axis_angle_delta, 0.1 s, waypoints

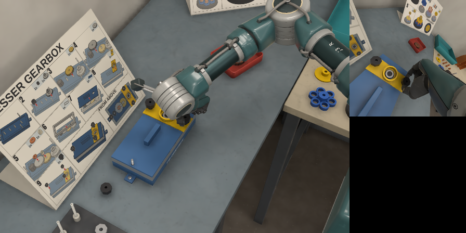R 514 -168 78, 1 1 -100, 5 -100 -1, 12, tips 14 28 124, 16 64 125, 7 45 63, -10 43 56, -22 42 51. Base. Camera 171 487 1043, 30 -53 -79, -87 -50 0

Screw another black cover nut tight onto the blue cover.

position: 0.0 0.2 -0.1; rotation: 0.00 0.04 -1.00 25.6; gripper: 0.0; thumb: 0.4 1.5 -0.5; index: 0.2 -1.5 -0.5; middle: 0.0 -0.1 0.1; ring: 0.0 0.0 0.0; little: 0.0 0.0 0.0
base: 0.0 0.0 0.0
